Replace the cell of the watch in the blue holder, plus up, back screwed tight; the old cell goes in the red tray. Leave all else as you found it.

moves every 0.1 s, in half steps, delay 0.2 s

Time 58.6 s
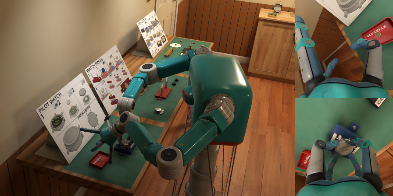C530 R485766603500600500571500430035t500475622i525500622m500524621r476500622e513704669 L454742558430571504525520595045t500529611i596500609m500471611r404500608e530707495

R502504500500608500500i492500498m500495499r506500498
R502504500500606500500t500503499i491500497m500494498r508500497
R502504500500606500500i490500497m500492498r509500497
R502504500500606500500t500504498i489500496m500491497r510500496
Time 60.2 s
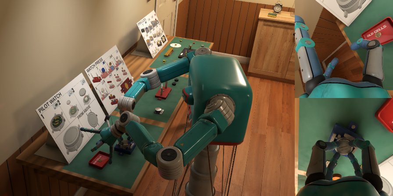C530 R486766603500600500426500567032t500478621i524500622m500523622r477500622e515712669 L454742558430571504525520595045t500529611i596500609m500471611r404500608e530707495

R500502498500606500500 L500498500
R500502498500584500500
R500502498500542500500
hold
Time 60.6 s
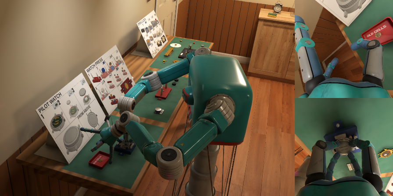C530 R486766603500600500499500600032t500478621i524500622m500523622r477500622e517716668 L454742558430571504525520595045t500529611i596500609m500471611r404500608e530707495

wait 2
Rt500501500i494500498m500496499r505500498
Rt500494501i502500500m500504500r496500500
Rt500489502i509500501m500510501r490500501
Rt500487502i510500501m500511501r489500501
Rt500487502i511500501m500511502r490500501
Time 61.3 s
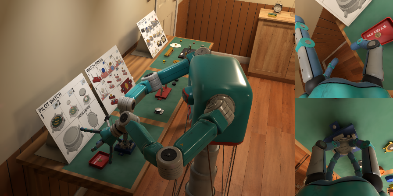C530 R486766603500600500504500600032t500478621i524500622m500524622r477500622e517716668 L454742558430571504525520595045t500529611i596500609m500471611r404500608e530707495

Rt500495501i505500501m500505501r495500501
Rt500499500i501500500m500501500r498500500
R502498500500492500500t500502500m500499500
R502498500500454500500r501500500
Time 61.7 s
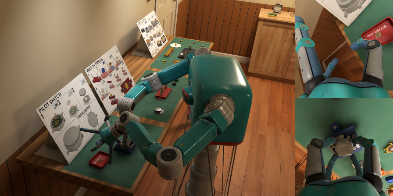C530 R485766603500600500504500600057t500464623i535500623m500535623r466500623e517716668 L454742558430571504525520595045t500529611i596500609m500471611r404500608e530707495

R502498500500414500500
R500496500500396500500
R502496500500392500500e491482504
R502498500500390500500
